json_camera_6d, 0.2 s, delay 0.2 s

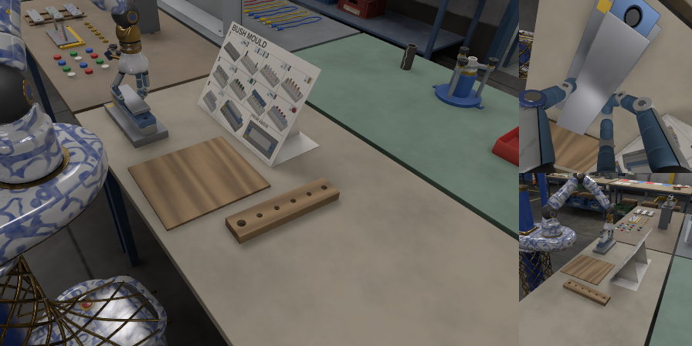R -378 -238 1216, -5 78 63, 81 -34 48, 25, tips 0 -52 146, 4 5 141, -1 3 145. Base. Camera 707, 3 -76 -64
{"arm": {"position": [-0.378, -0.238, 1.216], "rotation": [-0.586, -0.534, 0.610, 0.809, -0.335, 0.483], "gripper": 0.025, "thumb": [0.000, -0.052, 0.146], "index": [0.004, 0.005, 0.141], "middle": [-0.001, 0.003, 0.145]}, "base": [0.000, 0.000, 0.000]}

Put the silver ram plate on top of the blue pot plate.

{"arm": {"position": [-0.377, -0.239, 1.215], "rotation": [-0.586, -0.532, 0.611, 0.809, -0.341, 0.479], "gripper": 0.022, "thumb": [0.000, -0.045, 0.145], "index": [-0.001, 0.001, 0.138], "middle": [0.006, -0.001, 0.140]}, "base": [0.000, 0.000, 0.000]}
